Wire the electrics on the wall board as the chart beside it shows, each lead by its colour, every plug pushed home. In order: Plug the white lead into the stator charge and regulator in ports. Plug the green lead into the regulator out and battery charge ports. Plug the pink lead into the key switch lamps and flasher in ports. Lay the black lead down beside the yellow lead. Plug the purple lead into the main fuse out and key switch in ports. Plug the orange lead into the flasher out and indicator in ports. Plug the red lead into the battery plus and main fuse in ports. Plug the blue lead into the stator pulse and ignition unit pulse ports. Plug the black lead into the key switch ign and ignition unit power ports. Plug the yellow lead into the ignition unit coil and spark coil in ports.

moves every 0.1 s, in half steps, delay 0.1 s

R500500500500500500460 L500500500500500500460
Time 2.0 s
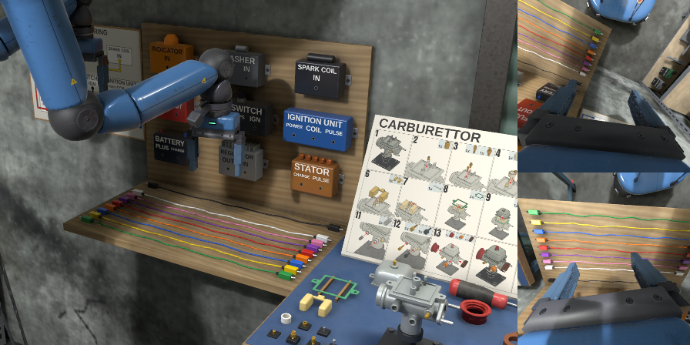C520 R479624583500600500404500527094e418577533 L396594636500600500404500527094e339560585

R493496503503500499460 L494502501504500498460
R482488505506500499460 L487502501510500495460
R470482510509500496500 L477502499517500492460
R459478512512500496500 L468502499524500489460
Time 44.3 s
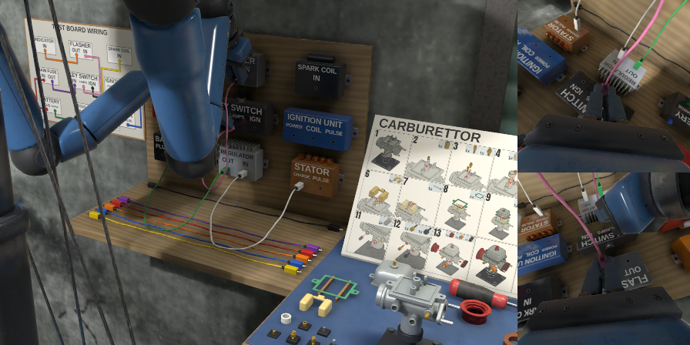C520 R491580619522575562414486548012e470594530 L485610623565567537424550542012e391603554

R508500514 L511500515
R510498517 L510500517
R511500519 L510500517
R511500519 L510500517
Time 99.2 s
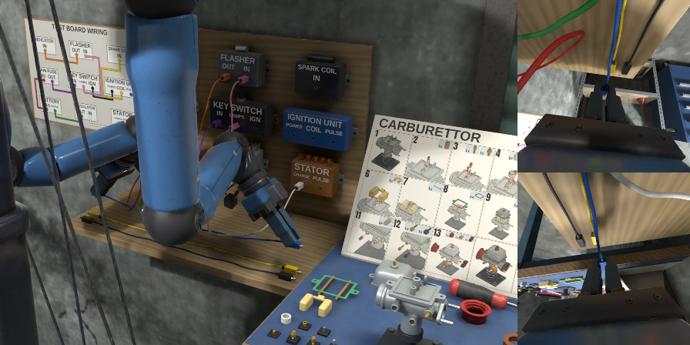C520 R520648548558577474541500591012e465607488 L404649613448577536443500418012e376607541

R488452466502464499500 L516470443502534495500
R499450482500464500500 L540474452502534492500
R507450496502464499500 L558476460500536491500
R513450507502466499500 L570478465499536489500
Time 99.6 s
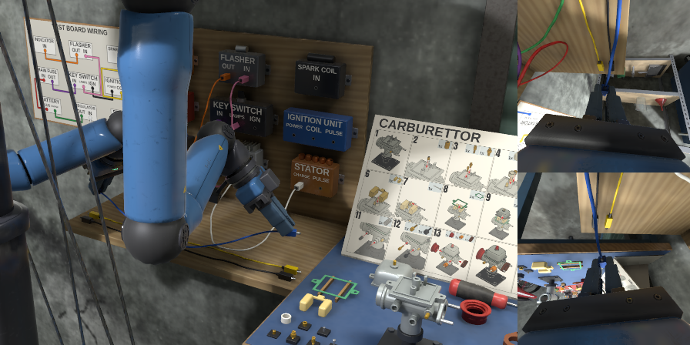C520 R518637541563577491515499599012e461606472 L409642601462578549424504435012e364607533

R513450511502466499500 L578480468498536488500
R515448514503468498500 L586482470498536488500
R516450516504468500500 L592484471498536488500
R517454522503468501500 L596488471498534488500
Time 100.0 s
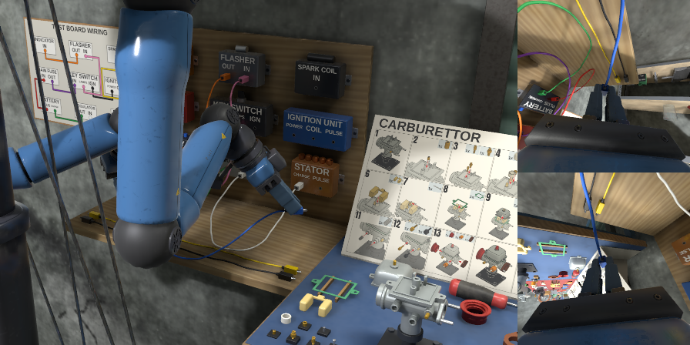C520 R521626544564577509490496599012e458605467 L427637594483581556410511458012e363607534

R516458525503468501500 L603492472495534487500
R515462531504468500500 L609494473495536487500
R513468532504468500500 L613498473496536489500
R512474530503470501500 L613500473494532490500
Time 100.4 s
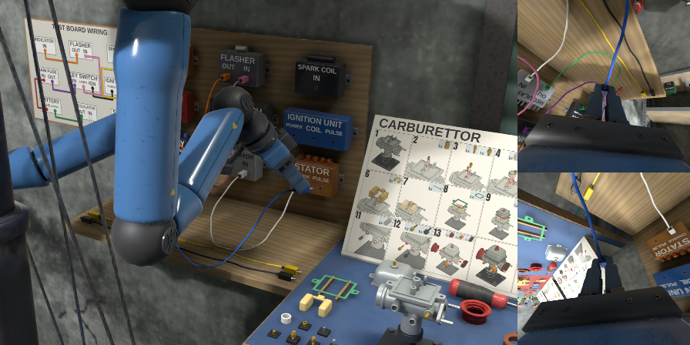C520 R524618550559577527466494594012e457605469 L449636588505583555403518482012e370607537

R512478530503470501500 L612502474495530491500
R511482533503470501500 L614506478497530490500
R510484534504472503500 L615508479499528489500
R511488535504472503500 L614508482501528486500
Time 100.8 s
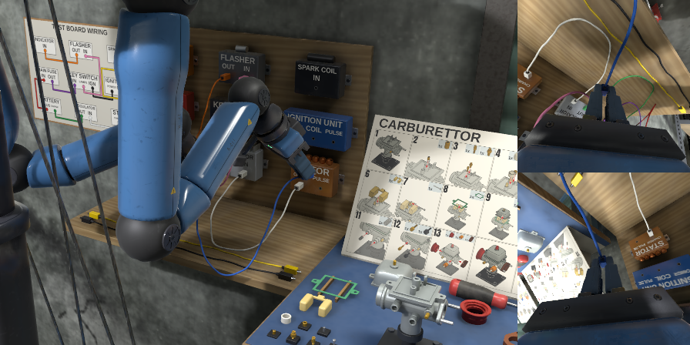C520 R527613557550576541445492583012e458606474 L474637582522584550403524503012e383606539

R512490537503470501500 L614508486502530483500
R512492542503470501500 L614506491504530482500
R514492545502470503500 L617504496504528479500
R518494548502470503500 L617506503503526477500
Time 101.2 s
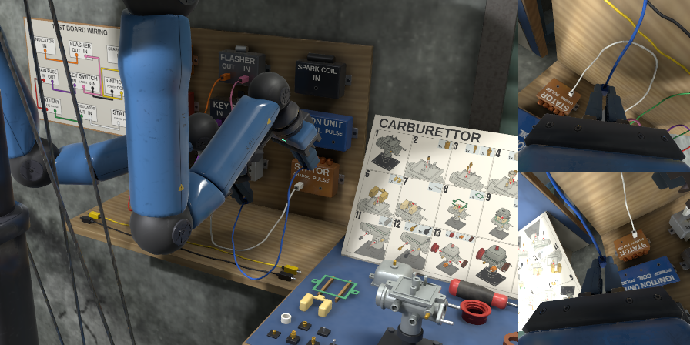C520 R529611566539576552428489569012e462607481 L499638579542579545409535524012e395604540

R520494553502472503500 L613506512504522479500
R523496558502476503500 L605506524504518479500
R525496561503478501500 L594504532504516482500
R529496559502486499500 L574504541502510487500
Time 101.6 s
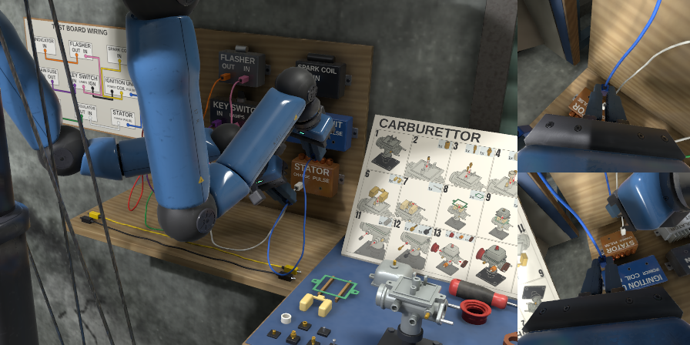C520 R534610578525576560416486553012e471606491 L523640583560570539420547539012e408599544

R530496557500494500500 L553502550501506493500
R526498550 L536500548
R520498539500498500500 L524498542
R510498522 L511498524
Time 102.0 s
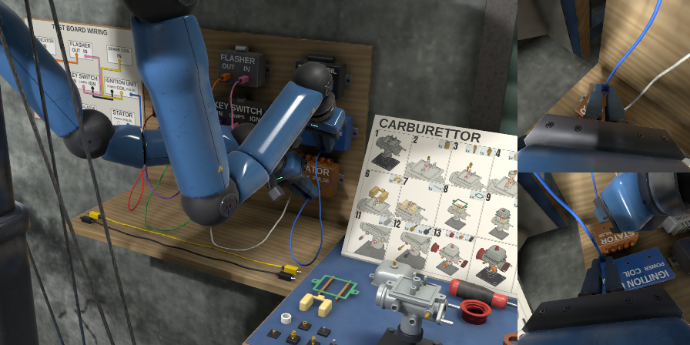C520 R540610590522576561414486548012e480604501 L534640592565567537424550542012e419592549

L502498508
hold
hold
hold
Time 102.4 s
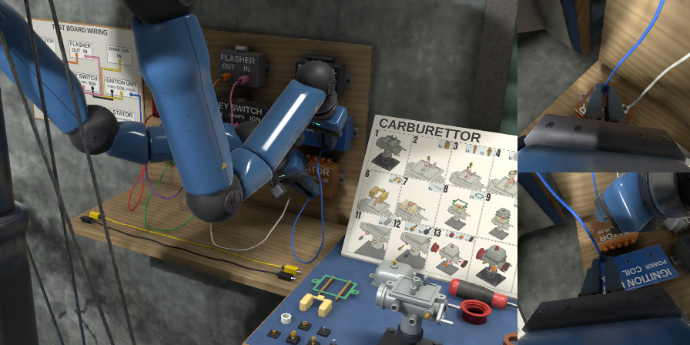C520 R541610591522576561413486548012e481603503 L535640594565567537424550542012e421590551

hold
hold
hold
hold
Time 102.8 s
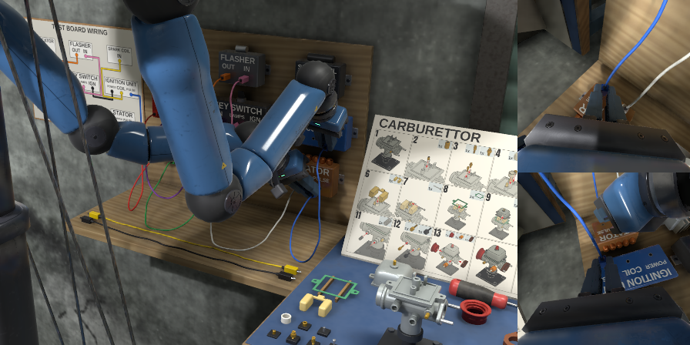C520 R541610592522576561413486548012e481603503 L535640594565567537424550542012e421590551

hold
hold
hold
hold
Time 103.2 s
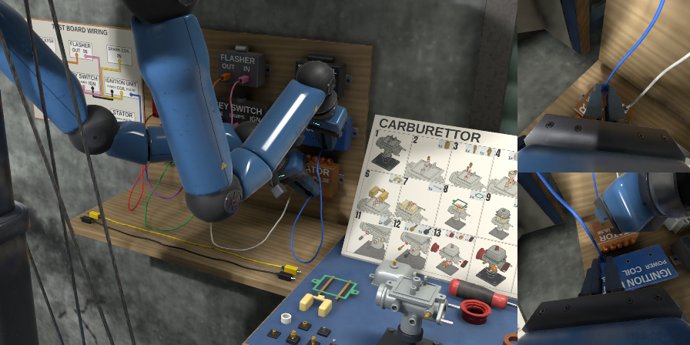C520 R541610591522576561413486548012e481603503 L535640594565567537424550542012e421590551

R505500509501502502500 L506500510
R511500515 L510500517
R511500519 L511500519
R511500519 L511502519502498499500
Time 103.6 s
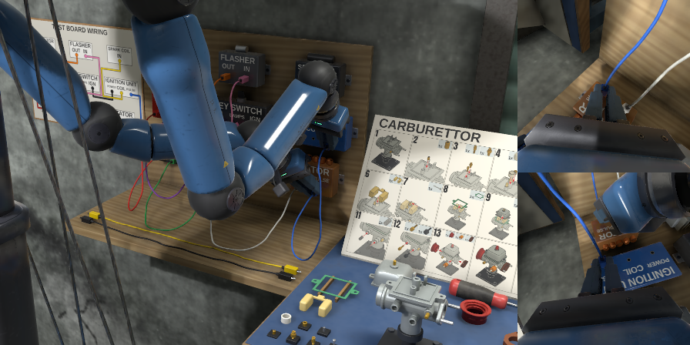C520 R543610594522576561414486549012e482603504 L536640597565567537424550542012e422589552

R511502519 L512504521
R515504523 L515504523500500500500
R517506527 L517506527
R517508530 L521508529
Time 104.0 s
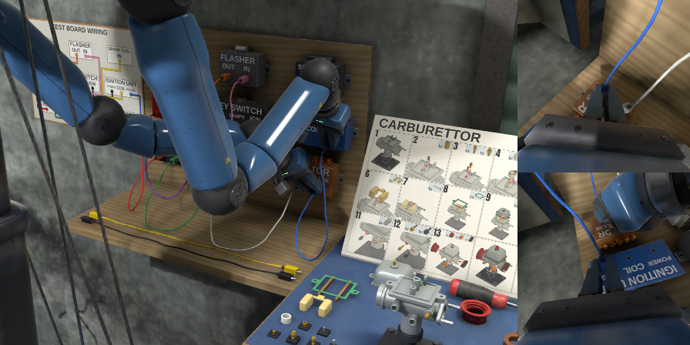C520 R543610595521577561414485549012e484602507 L537640598564567537424550542012e425586554

R514508524 L516508525
hold
hold
R508504509 L509504511
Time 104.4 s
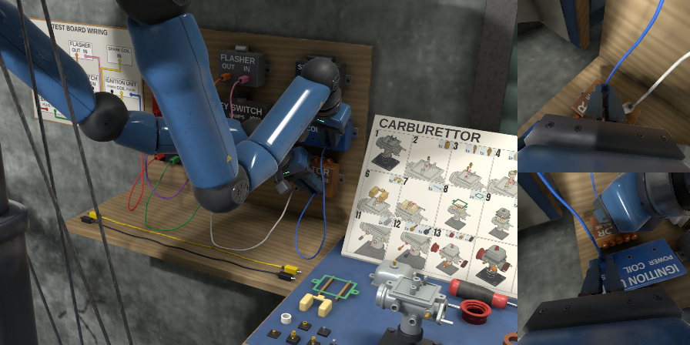C520 R544610596521577560414486549012e485601508 L538640599564567537424550542012e427585555

R502502499 L500502500
R499500498 L499500498
R500500500
hold
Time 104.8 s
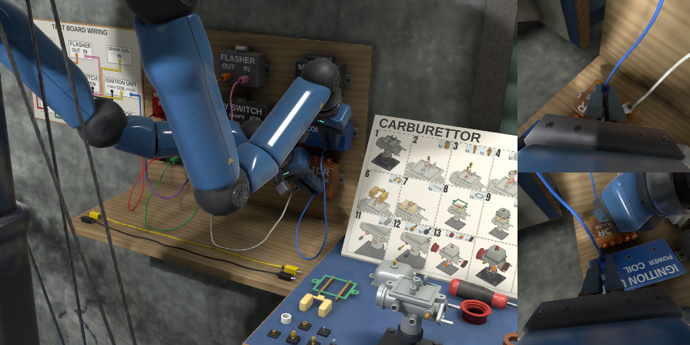C520 R544610596522576561414486548012e484602507 L538640599565567537424550542012e424587553

hold
R500500500500500500510 L499500503500498500510
R500500500500500500509 L498500501500500500509
hold
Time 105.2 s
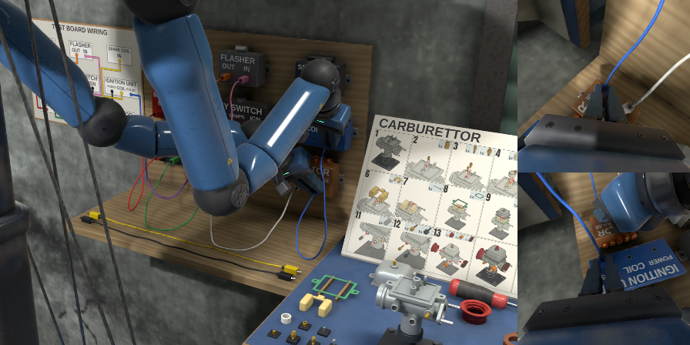C520 R544610596522576561414486548012e484602507 L538640599565567537424550542012e424587553

hold
L500500500
hold
R495496491 L493496492
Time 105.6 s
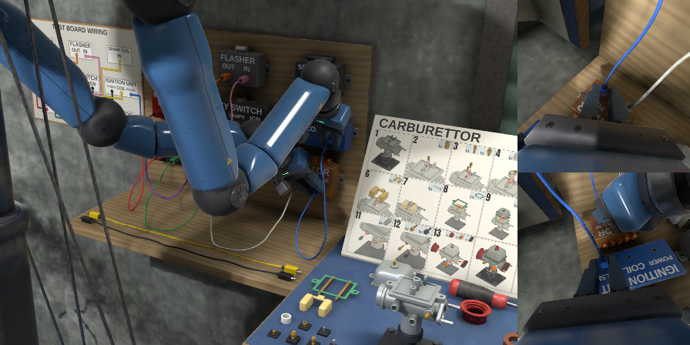C520 R544610596522576561414486548021e484602506 L538640599565567537424550542021e424587553

R486488476 L481490479
R479480459 L469484465
R473476448502502499500 L457478456500498500500
R469480441501510497500 L442480450497496506500
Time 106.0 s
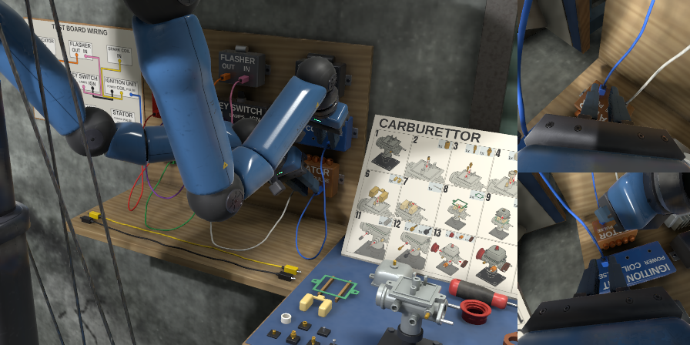C520 R541607589522576561414486549021e482603504 L533638594565567537424550542021e419591551

R469490437499518498500 L426486450493492513500
R468502440497526499500 L414492452490488519500
R469512444497534499500 L401500459486486524500
R473520451498536497500 L397506471485482522500
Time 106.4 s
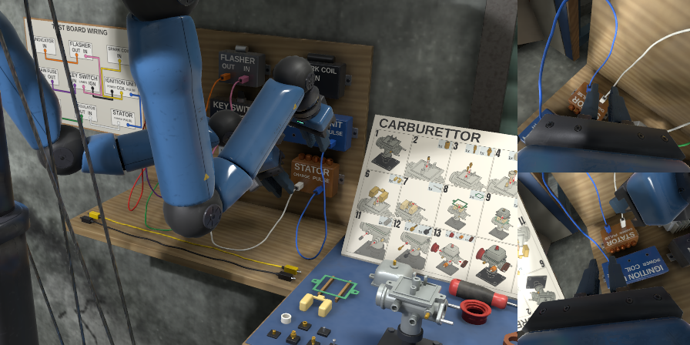C520 R534606576532576557423487562021e473606494 L516635583554575537417543534021e407599545

R476526456498536497500 L395512481485480522500
R478530462497538499500 L394516491486476519500
R482532464497538499500 L391518502488474516500
R483532466496536497500 L390520509492474511500
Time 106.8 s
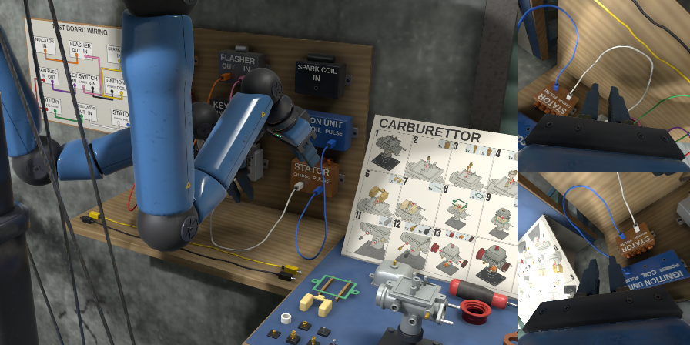C520 R529611567548576544443489581021e464607484 L492637579537586536407533516021e396603542

R483532470496534497500 L390518516496474505500
R484530472497532499500 L388516522501474502500
R484530472497532499500 L390514525505470502500
R487532473497532499500 L395510525506468503500
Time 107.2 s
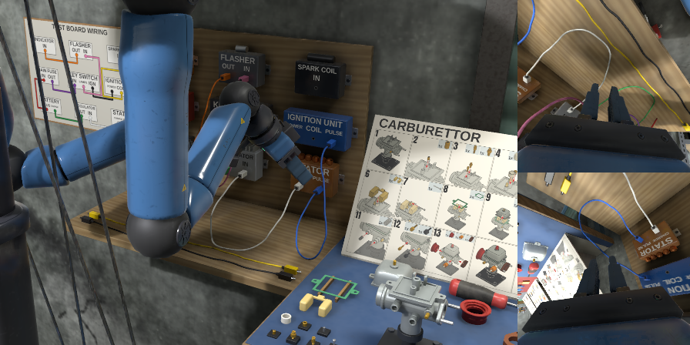C520 R525618560559576528466492594021e461607477 L468641583527587541405531497021e379607539

R487532473497532499500 L401508528507464505500
R488532475497532499500 L408508529509464509500
R489530476498530501500 L415506529509464511500
R489528476497528502500 L420504529507464512500
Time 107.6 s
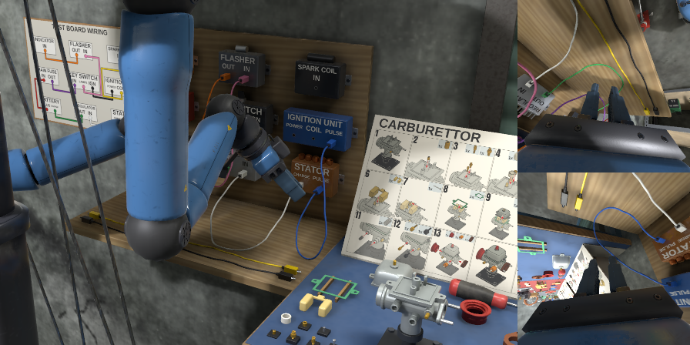C520 R522625554564576512489494599021e461607475 L447643589511586551407527474021e366607535

R489528476496528500500 L422506528505464513500
R488528479497528499496 L424506529503464514496
R490528478498528501500 L426506528503464514500
R490528478497528502500 L426506528503464514500
